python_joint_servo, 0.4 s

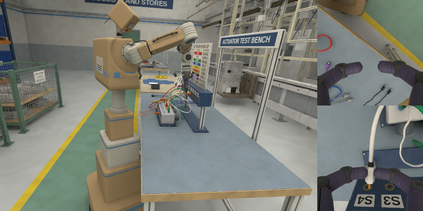R joints 121 32 -123 108 -74 17 103, 380 -305 263, -1 -13 -99, 55 83 -11, 7, tips 0 -12 129, 0 12 130. L joints 113 61 -110 127 -83 8 82, 302 360 240, 0 0 -100, -29 96 0, 22, tips 0 19 130, 0 -19 131. Torso joints 597. Base. Camera -372 -1212 550, 49 81 -32, 87 -50 5
right.servo_j([2.106, 0.565, -2.154, 1.882, -1.300, 0.300, 1.797])
right.gripper.move(0.007)
right.move_thumb(0.000, -0.012, 0.129)
right.move_index(0.000, 0.012, 0.130)
left.servo_j([1.975, 1.063, -1.927, 2.223, -1.448, 0.147, 1.433])
left.gripper.move(0.022)
left.move_thumb(0.000, 0.019, 0.130)
left.move_index(0.000, -0.019, 0.131)
torso.move(0.597)
base.move(0.000, 0.000, 0.000)

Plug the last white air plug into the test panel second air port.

right.servo_j([2.075, 0.274, -2.107, 1.604, -1.201, 0.408, 1.571])
right.gripper.move(0.000)
right.move_thumb(0.000, -0.004, 0.124)
right.move_index(0.000, -0.003, 0.120)
left.servo_j([1.973, 1.065, -1.927, 2.224, -1.446, 0.145, 1.433])
left.move_thumb(0.000, 0.020, 0.130)
left.move_index(0.000, -0.020, 0.131)
